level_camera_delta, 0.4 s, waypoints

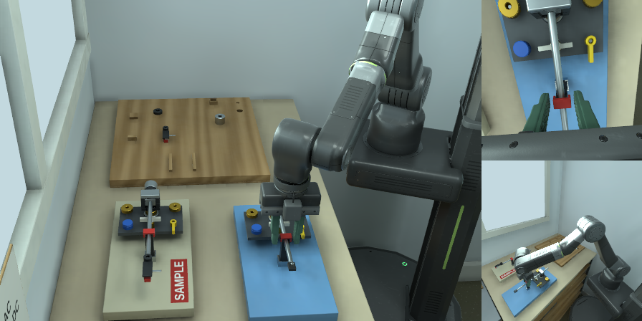R 120 789 920, 0 100 0, 100 0 7, 33. Base. Camera 888, 2 55 83, 100 -4 0

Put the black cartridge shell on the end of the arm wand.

R499485500500500500501 B500500500
